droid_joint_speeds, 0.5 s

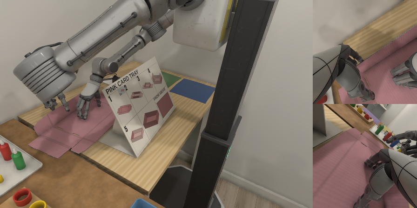R joints 52 6 -89 72 67 -32 -21, 481 191 16, 0 3 -100, -8 100 3, 104, tips 9 -11 132, 25 112 135, 7 113 135, -11 113 131. L joints 26 54 -56 103 42 -68 61, 529 326 80, -42 -6 -91, -90 -12 42, 58, tips 11 -2 134, 17 -105 135, 7 -47 80, -11 -44 71. Torso joints 941. Base. Camera -196 785 630, 40 -74 -54, -86 -51 7

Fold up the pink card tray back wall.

[0.00, 0.00, 0.00, 0.00, 0.00, 0.00, 0.00, 0.12, 0.002, 0.007, 0.000, 0.000, 0.000, 0.000, 0.000, 0.000, 0.000, 0.000, 0.000, 0.000, -0.02, 0.04, 0.00, 0.09, 0.09, -0.09, 0.01, 0.46, 0.000, 0.000, 0.000, -0.002, 0.008, 0.000, 0.000, 0.000, 0.000, 0.000, 0.000, 0.000, 0.000, 0.000, 0.000, 0.000]
